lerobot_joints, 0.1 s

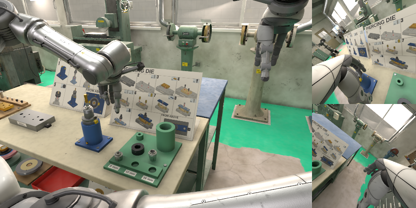R joints 81 92 -35 86 -88 96 -163, 545 -441 1250, 0 0 -100, 100 0 0, 104, tips 9 -10 133, 25 112 135, 7 113 135, -11 113 131. L joints 121 37 -95 114 99 -99 149, 569 27 1056, 0 0 -100, -57 -82 0, 65, tips 12 -10 134, 25 -92 135, 7 -91 135, -11 -43 71. Torso joints 624. Base. Camera -2 -413 1400, 81 38 -44, 41 -91 -3
{"right_j1.pos": 80.7, "right_j2.pos": 92.1, "right_j3.pos": -34.8, "right_j4.pos": 85.7, "right_j5.pos": -88.2, "right_j6.pos": 96.4, "right_j7.pos": -163.5, "right_grip.pos": 100, "right_thumb_x.pos": 8.8, "right_thumb_y.pos": -10.0, "right_thumb_z.pos": 133.1, "right_index_x.pos": 24.9, "right_index_y.pos": 112.3, "right_index_z.pos": 134.9, "right_middle_x.pos": 6.5, "right_middle_y.pos": 112.7, "right_middle_z.pos": 135.3, "right_ring_x.pos": -11.4, "right_ring_y.pos": 113.1, "right_ring_z.pos": 131.3, "left_j1.pos": 121.4, "left_j2.pos": 37.0, "left_j3.pos": -94.7, "left_j4.pos": 113.7, "left_j5.pos": 99.3, "left_j6.pos": -98.8, "left_j7.pos": 149.0, "left_grip.pos": 63, "left_thumb_x.pos": 12.0, "left_thumb_y.pos": -10.3, "left_thumb_z.pos": 133.5, "left_index_x.pos": 25.3, "left_index_y.pos": -92.3, "left_index_z.pos": 135.1, "left_middle_x.pos": 6.6, "left_middle_y.pos": -91.3, "left_middle_z.pos": 135.1, "left_ring_x.pos": -10.7, "left_ring_y.pos": -43.3, "left_ring_z.pos": 71.4, "t1.pos": 623.6, "forward.pos": 0.0, "left.pos": 0.0, "turn_left.pos": 0.0}

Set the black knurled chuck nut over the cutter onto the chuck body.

{"right_j1.pos": 80.7, "right_j2.pos": 92.1, "right_j3.pos": -34.8, "right_j4.pos": 85.7, "right_j5.pos": -88.1, "right_j6.pos": 96.3, "right_j7.pos": -163.5, "right_grip.pos": 100, "right_thumb_x.pos": 8.8, "right_thumb_y.pos": -9.9, "right_thumb_z.pos": 133.1, "right_index_x.pos": 24.9, "right_index_y.pos": 112.2, "right_index_z.pos": 134.9, "right_middle_x.pos": 6.5, "right_middle_y.pos": 112.7, "right_middle_z.pos": 135.4, "right_ring_x.pos": -11.4, "right_ring_y.pos": 113.0, "right_ring_z.pos": 131.4, "left_j1.pos": 119.0, "left_j2.pos": 30.1, "left_j3.pos": -95.3, "left_j4.pos": 110.0, "left_j5.pos": 97.5, "left_j6.pos": -97.4, "left_j7.pos": 152.4, "left_grip.pos": 58, "left_thumb_x.pos": 12.0, "left_thumb_y.pos": -11.3, "left_thumb_z.pos": 133.5, "left_index_x.pos": 25.3, "left_index_y.pos": -91.3, "left_index_z.pos": 135.1, "left_middle_x.pos": 6.6, "left_middle_y.pos": -90.3, "left_middle_z.pos": 135.1, "left_ring_x.pos": -10.7, "left_ring_y.pos": -44.3, "left_ring_z.pos": 71.4, "t1.pos": 623.6, "forward.pos": 0.0, "left.pos": 0.0, "turn_left.pos": 0.0}
